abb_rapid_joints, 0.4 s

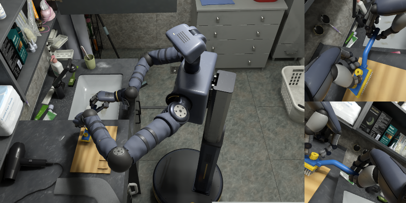R joints 62 9 -86 107 -12 -75 87, 534 145 1095, 57 32 -76, 75 18 64, 11, tips 15 33 125, 22 59 125, 4 59 125, -13 58 122, -28 56 110. L joints 119 67 -127 115 81 -42 25, 520 266 1094, 0 0 -100, -89 46 0, 23, tips 15 -28 125, 24 -65 125, 7 -66 125, -10 -40 66, -21 -40 59. Torso joints 798. Base. Camera -105 979 2323, 22 -60 -77, -95 -30 -3
T_ROB_R: MoveAbsJ [61.9,9.4,-86.0,107.2,-11.8,-75.2,87.3], vmax, fine, tool0;
T_ROB_R: g_MoveTo 10.6;
T_ROB_R: Set_thumb [15.4,33.5,124.8];
T_ROB_R: Set_index [21.5,58.8,125.4];
T_ROB_R: Set_middle [3.5,59.5,125.1];
T_ROB_R: Set_ring [-12.9,57.5,122.2];
T_ROB_R: Set_little [-28.0,56.4,109.6];
T_ROB_L: MoveAbsJ [118.9,66.7,-126.5,114.7,81.4,-42.0,24.6], vmax, fine, tool0;
T_ROB_L: g_MoveTo 22.7;
T_ROB_L: Set_thumb [15.3,-28.1,124.8];
T_ROB_L: Set_index [23.7,-65.5,125.2];
T_ROB_L: Set_middle [6.5,-65.9,125.5];
T_ROB_L: Set_ring [-10.2,-40.4,65.6];
T_ROB_L: Set_little [-21.2,-39.6,59.0];
Set_torso [798.0];
Set_base [0.0,0.0,0.0];

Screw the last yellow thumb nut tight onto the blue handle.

T_ROB_R: MoveAbsJ [61.7,9.5,-86.1,107.1,-12.0,-75.0,87.4], vmax, fine, tool0;
T_ROB_R: g_MoveTo 0.0;
T_ROB_R: Set_thumb [16.4,52.6,118.0];
T_ROB_R: Set_index [20.0,45.2,120.3];
T_ROB_R: Set_middle [3.6,57.5,124.2];
T_ROB_R: Set_ring [-12.5,54.5,121.1];
T_ROB_R: Set_little [-27.9,56.4,109.6];
T_ROB_L: MoveAbsJ [103.6,61.9,-108.9,121.3,55.2,-71.2,80.1], vmax, fine, tool0;
T_ROB_L: Set_thumb [15.4,-28.1,124.8];
T_ROB_L: Set_index [23.5,-64.9,125.2];
T_ROB_L: Set_middle [6.6,-66.0,125.5];
T_ROB_L: Set_ring [-10.3,-41.1,65.6];
T_ROB_L: Set_little [-21.6,-39.6,58.4];
Set_torso [799.7];
Set_base [0.0,-0.1,0.0];
